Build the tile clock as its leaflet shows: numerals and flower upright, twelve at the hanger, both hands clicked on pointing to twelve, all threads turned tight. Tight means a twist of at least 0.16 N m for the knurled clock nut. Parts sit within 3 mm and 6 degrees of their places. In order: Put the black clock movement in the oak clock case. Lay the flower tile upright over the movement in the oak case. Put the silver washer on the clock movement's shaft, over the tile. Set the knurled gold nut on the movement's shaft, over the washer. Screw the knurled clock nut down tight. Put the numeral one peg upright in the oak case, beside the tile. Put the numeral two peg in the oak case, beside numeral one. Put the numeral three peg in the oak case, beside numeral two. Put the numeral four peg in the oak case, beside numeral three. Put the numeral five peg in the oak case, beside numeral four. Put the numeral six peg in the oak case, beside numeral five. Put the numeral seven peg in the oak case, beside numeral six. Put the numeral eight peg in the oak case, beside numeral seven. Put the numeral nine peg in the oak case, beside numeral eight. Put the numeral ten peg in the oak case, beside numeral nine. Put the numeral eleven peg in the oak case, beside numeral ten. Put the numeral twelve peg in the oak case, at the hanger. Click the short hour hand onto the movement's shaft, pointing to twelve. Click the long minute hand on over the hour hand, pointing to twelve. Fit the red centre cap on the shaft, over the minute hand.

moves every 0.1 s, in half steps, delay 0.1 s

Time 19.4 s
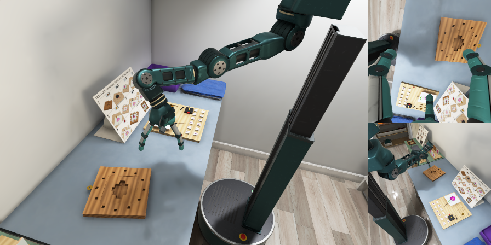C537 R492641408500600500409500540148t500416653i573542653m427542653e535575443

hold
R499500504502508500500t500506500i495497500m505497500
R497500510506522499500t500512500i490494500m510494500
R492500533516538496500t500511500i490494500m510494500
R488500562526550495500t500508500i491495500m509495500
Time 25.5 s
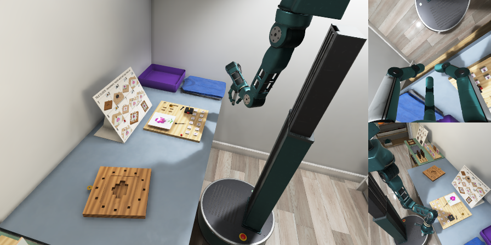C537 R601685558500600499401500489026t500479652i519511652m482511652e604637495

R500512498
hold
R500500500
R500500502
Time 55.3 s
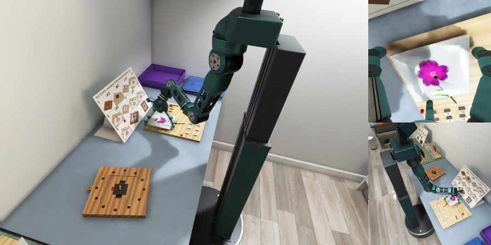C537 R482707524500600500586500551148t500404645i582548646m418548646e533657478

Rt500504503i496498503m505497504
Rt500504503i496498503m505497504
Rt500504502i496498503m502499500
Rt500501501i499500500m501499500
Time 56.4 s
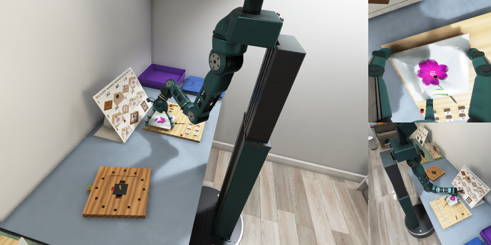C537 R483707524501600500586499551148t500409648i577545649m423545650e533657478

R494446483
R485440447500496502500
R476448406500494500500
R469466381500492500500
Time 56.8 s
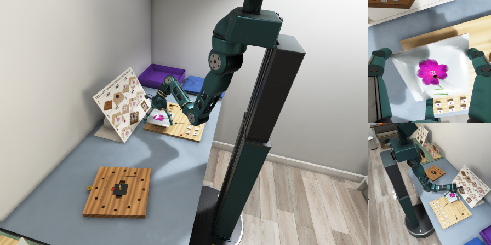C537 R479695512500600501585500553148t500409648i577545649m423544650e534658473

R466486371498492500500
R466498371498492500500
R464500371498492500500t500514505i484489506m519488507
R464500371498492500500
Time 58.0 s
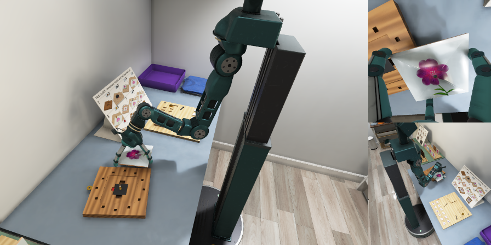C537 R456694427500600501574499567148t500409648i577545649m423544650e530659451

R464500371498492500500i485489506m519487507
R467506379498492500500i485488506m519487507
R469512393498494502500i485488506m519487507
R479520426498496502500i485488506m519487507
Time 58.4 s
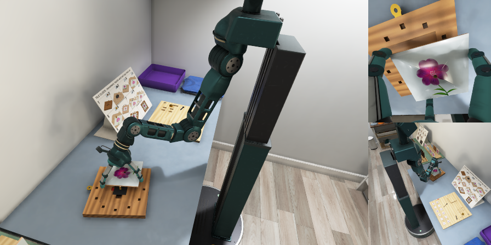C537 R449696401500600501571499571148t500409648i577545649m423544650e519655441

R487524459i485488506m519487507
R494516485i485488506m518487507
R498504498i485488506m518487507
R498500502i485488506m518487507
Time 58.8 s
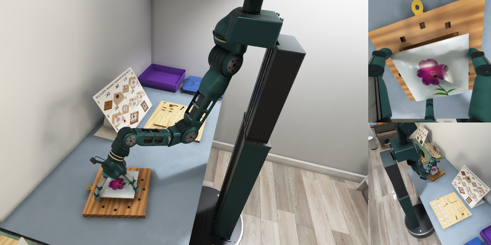C537 R448699396500600500570500571148t500409648i577545649m423545650e517654439

Ri486488506m518487507
R500502500i486488505m518487506
R500516500502498498500i486488505m518487506
R498530502i486488505m518487506
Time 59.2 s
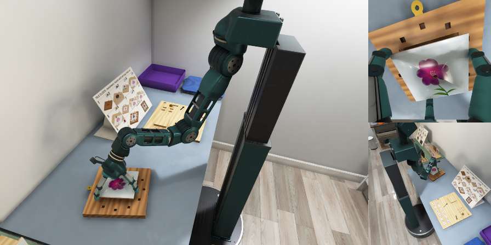C537 R448701396500600500570499572148t500409648i577545649m423544650e517654439

R498532502i486488506m518487506
R500526500i486488506m518487507
R500514500i486488506m518487507
Ri486487506m517487506
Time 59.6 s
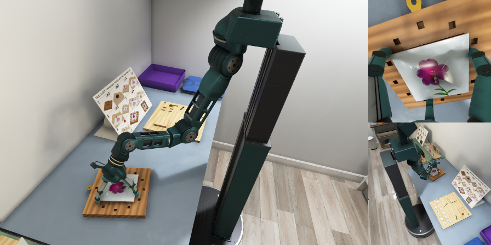C537 R447707396501600501569499572148t500409648i577545649m423544650e517654439

Ri486487506m518486507
Ri486487506m518486507
Rt500512504i490490505m513490505
Rt500504502i497497502m504497502
R502500500t500499500i501500500m499500500
Rt500499499i501500499m499500499
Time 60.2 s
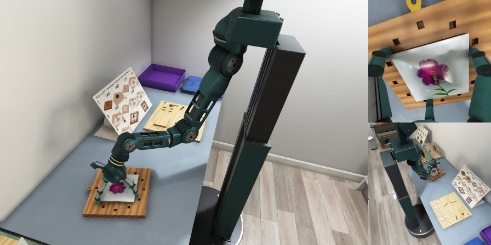C537 R447707396501600500569499572148t500408648i578545649m422545649e518654439

R500500500t500498499i501501499m499501499
Rt500497498i503501498m498501498
Rt500497498m497502498
Rm497502497
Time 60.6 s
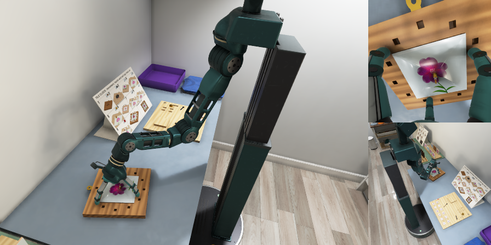C537 R447707396501600501569499572148t500405646i580546647m420546648e518654439

Rm498501498
Ri501501499
R500496500
R500482500
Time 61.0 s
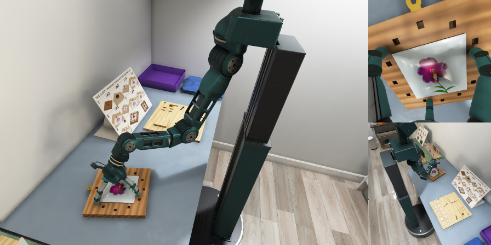C537 R447706396501600501569499572148t500405645i581547646m418547646e517654439

R500464500m499500500
R500458500
R500462500
R500476500
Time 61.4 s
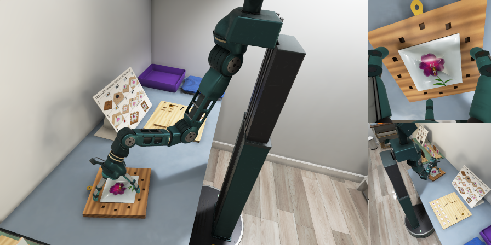C537 R447698396501600500569499572148t500405645i582547646m418548646e517654438

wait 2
R500500500
hold
Rt500502502i499500501m502499501
Rt500505504i496498503m504497503
Rt500509505i493496505m507496505
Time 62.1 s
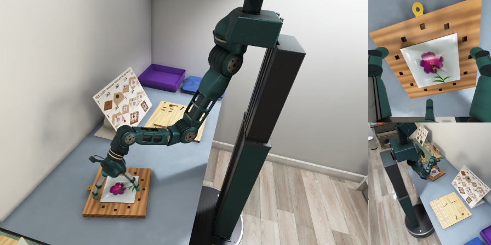C537 R447697396501600501569499572148t500406647i581547646m418547646e516653438

Rt500509505i492496506m508496506
hold
Ri497498502
hold
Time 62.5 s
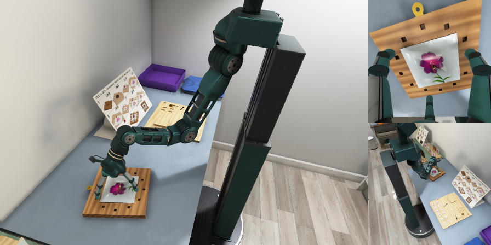C537 R447697396501600501569499572148t500415652i574543652m426543652e516653438

hold
R505492524500506500500t500503500i498499500m503498500
R511484553500514500500t500508500i493496500m507496500
R517488587500522500500t500511500i490494500m510494500
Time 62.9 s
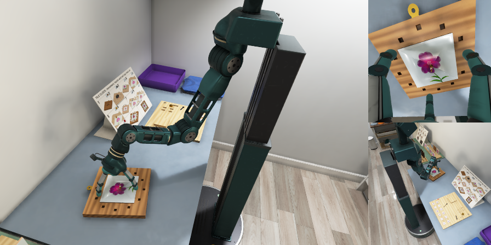C537 R448696401501600500573499569144t500420653i570540653m431540653e519655441

R522494612500530500500t500510500i490494500m509495500
R526500626500534500500t500508500i491495500m509495500
R526500628500534500500t500506500i491495500m509495500
R526500628502534500500t500505500i490495500m509495500
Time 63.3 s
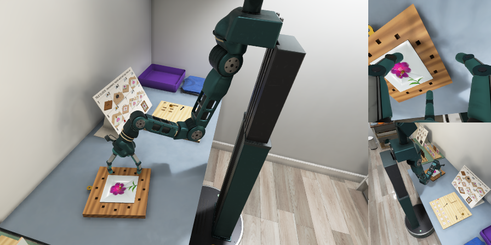C537 R454695427500600499587500549117t500432653i557533653m443533653e530659451

R526502628502534500500t500506500i491495500m509495500
R526502630502534500500t500507500i490494500m509495500
R526500630502536500500t500508500i490494500m509495500
R526500630502536500500t500508500i490494500m510495500
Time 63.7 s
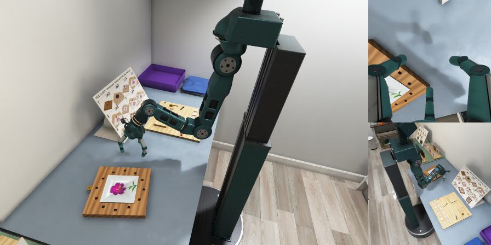C537 R460695455500600499597501524094t500440653i545526653m454527653e538661456

R524500630502534498500t500508500i490494495m510494497
R524502628502534498500t500508500i490494490m510494492
R524502630502534500500t500508500i490494485m510494487
R524500630502534500500t500511495i490494489m510494487
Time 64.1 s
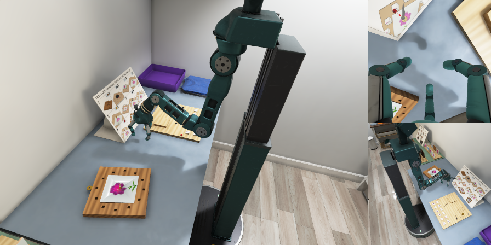C537 R465695484500600499600500498065t500451653i531518643m467519645e539661459

R524500630504536500500t500512491i491495494m509495492
R524500630504536500500t500511487i491495498m509495496
R524500632502534498500t500512488i495497499m508495498
R524500632502534498500t500510493i496497500
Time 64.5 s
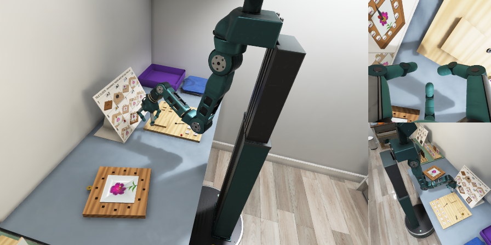C537 R471695512500600499596500472038t500467639i521512637m478512637e535660467

R524500632502534500500t500507497m503498500
R524500630502534500500t500505499i498499500
R524498630502536500500t500504500
R526500630502536500500t500504500
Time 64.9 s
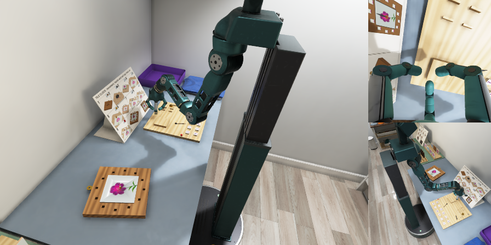C537 R477695540500600499585499448029t500475636i519511637m481511637e529655480

R524500632502534500500t500503500i498499499m502499499
R524500632502534500500t500504498i495497497m505497497
R524502628502534500500t500501500i501500500m499500500
R523512618504532500500i502501501m498501501
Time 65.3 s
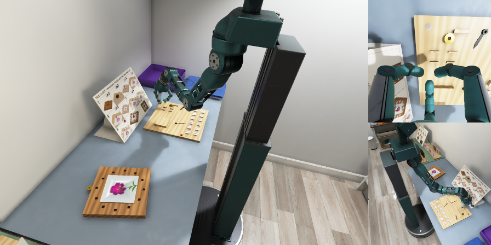C537 R483696568500600498569499427022t500479635i516509635m484509635e525646498

R519524602504528500500
R510532565502518500500
R504532532502508500500
R501520510
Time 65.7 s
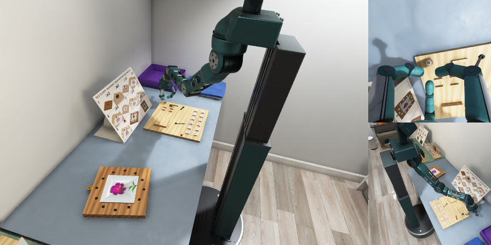C537 R486702584501600498558498418026t500478636i518511636m482511636e523636510

hold
hold
R498522500502500502500
R498544500
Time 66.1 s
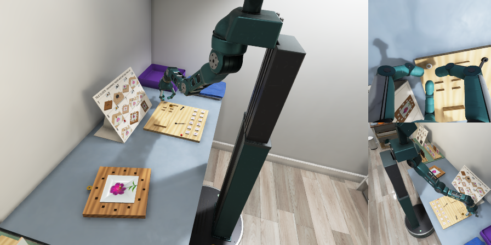C537 R486704584500600500557500418026t500478636i518511636m482511636e523636510

R498546500502500500500
R498534500
R500518500
hold
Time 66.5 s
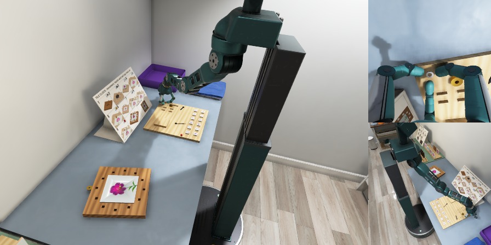C537 R486712584500600501557501418026t500479636i518511636m482511636e522634512

R502504498
hold
Rt500503500i498499500m502499500
Rt500505500i496498500m504498500
hold
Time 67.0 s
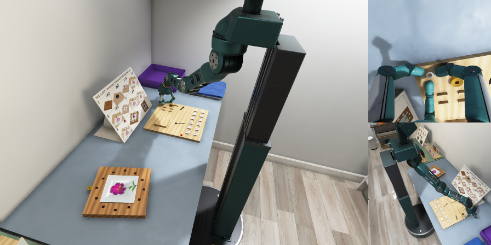C537 R486712584500600501557501418022t500481636i517510636m483510636e522634512

R500504498t500504501i496498501m504498501
Rt500503501i496498501m504498501
Rt500503500i496498500
Rt500504500i496498500m504498500
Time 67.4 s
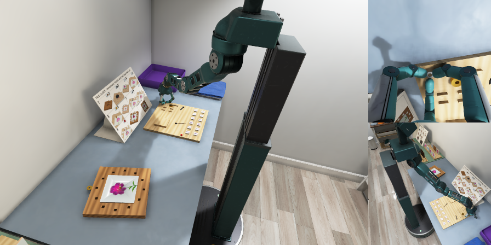C537 R486712584500600501557501418011t500486636i512507636m488507636e522634512

Rt500504500i496498500m504498500
Rt500500499i499499499m501499499
Rt500502498i496498497m504498497
Rt500503497i495497496m505497496
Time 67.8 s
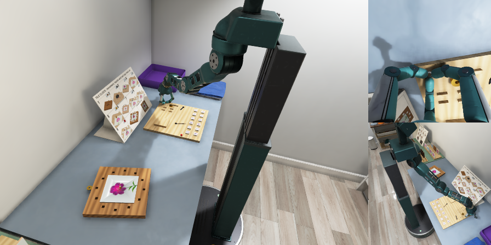C537 R486712584500600501557501418010t500487636i511507636m488507636e522634512

Ri496497497m504498497
hold
hold
R500476496
R499448488500498500500
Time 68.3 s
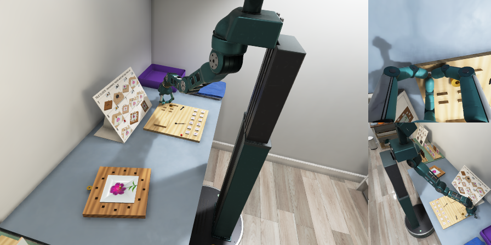C537 R486711584500600501557501418010t500487636i511507636m488507636e523635511

R492432465500490500500
R488432435500482500500
R482448407500476500500
R477472382498470500500
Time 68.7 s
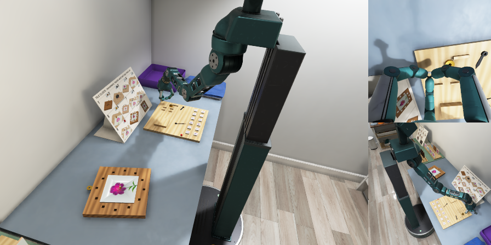C537 R484697574500600502565502424010t500487636i511507636m488507636e526646499

R474490370498464498500
R473498366498464498500
R475502366498464500500
R475502364496464500500
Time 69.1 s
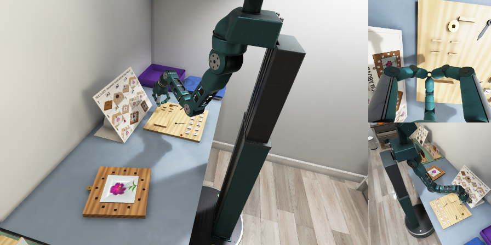C537 R478695546500600502582502443010t500487636i511507636m488507636e530656480

R473500364496464499500
R473500366498462500500
R473502366498462500500
R473502366498464500500
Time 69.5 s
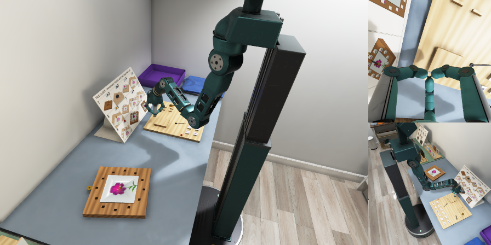C537 R473695517499600502595501467010t500487636i511507636m488507636e536660466

R473502366498464500500
R475500364498464500500
R473500364498464500500
R473500364498464500500
